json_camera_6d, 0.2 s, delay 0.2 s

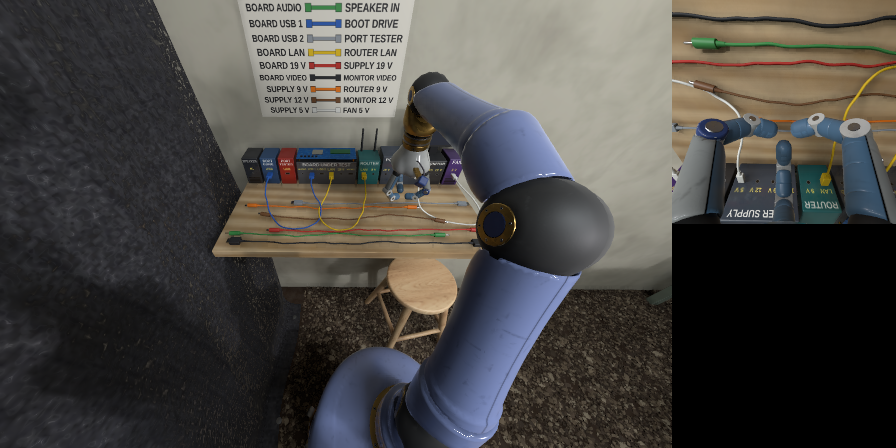R 177 -76 611, 0 68 74, -87 -36 33, 17, tips 0 -17 132, 15 8 132, -14 8 132. Base. Head 0 44. Camera 440, 0 -72 -69
{"arm": {"position": [0.177, -0.076, 0.611], "rotation": [-0.487, 0.645, -0.589, -0.874, -0.357, 0.331], "gripper": 0.017, "thumb": [0.000, -0.017, 0.132], "index": [0.015, 0.008, 0.132], "middle": [-0.014, 0.008, 0.132]}, "base": [0.000, 0.000, 0.000], "head": [-0.001, 0.767]}

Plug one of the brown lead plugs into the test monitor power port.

{"arm": {"position": [0.184, -0.051, 0.622], "rotation": [-0.627, 0.549, -0.552, -0.779, -0.435, 0.451], "gripper": 0.017, "thumb": [0.000, -0.017, 0.132], "index": [0.015, 0.008, 0.132], "middle": [-0.014, 0.008, 0.132]}, "base": [0.000, 0.000, 0.000], "head": [-0.001, 0.767]}
